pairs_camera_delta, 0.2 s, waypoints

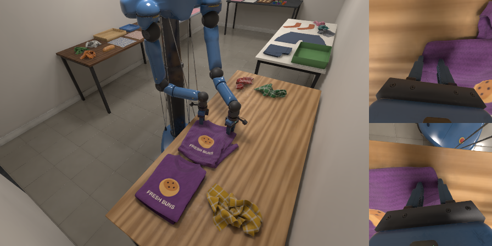R 135 -15 1442, 3 73 68, 31 -66 69, 37. L 329 59 1354, 3 73 68, -74 48 -48, 36. Base. Camera 1798, -4 -73 -68

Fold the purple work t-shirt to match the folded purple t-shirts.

R: position x=+0 y=+2 z=+2 | L: position x=+0 y=+2 z=+2 | base forward=+0 left=+0 turn_left=+0.0
